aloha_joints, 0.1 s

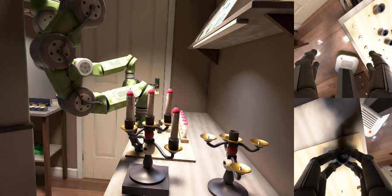R joints -4 -36 49 85 42 -122 -73, 362 -175 841, -1 0 -100, -50 87 0, 3, tips 19 -11 145, 18 9 146, -18 9 145, -18 -10 146. L joints -2 -3 72 35 133 131 -125, 546 181 966, 0 0 -100, 17 -99 0, 126, tips 18 74 147, 18 -74 147, -18 -74 147, -18 74 147. Torso joints 789. Base. Camera -201 -861 1217, 64 75 -17, 76 -65 4
[-0.037, -0.059, 1.261, 0.610, 2.313, 2.279, -2.188, 1.00, 0.018, 0.074, 0.147, 0.018, -0.074, 0.147, -0.018, -0.074, 0.147, -0.018, 0.074, 0.147, -0.078, -0.623, 0.855, 1.487, 0.739, -2.137, -1.276, 0.03, 0.019, -0.011, 0.145, 0.018, 0.009, 0.146, -0.018, 0.009, 0.145, -0.018, -0.010, 0.146, 0.789, 0.000, 0.000, 0.000]

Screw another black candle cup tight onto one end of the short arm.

[-0.037, -0.059, 1.260, 0.610, 2.313, 2.279, -2.188, 1.00, 0.018, 0.074, 0.147, 0.018, -0.074, 0.147, -0.018, -0.074, 0.147, -0.018, 0.074, 0.147, -0.081, -0.621, 0.870, 1.482, 0.750, -2.156, -1.261, 0.00, 0.019, -0.008, 0.145, 0.018, 0.004, 0.144, -0.018, 0.005, 0.144, -0.018, -0.005, 0.144, 0.789, 0.000, 0.000, 0.000]
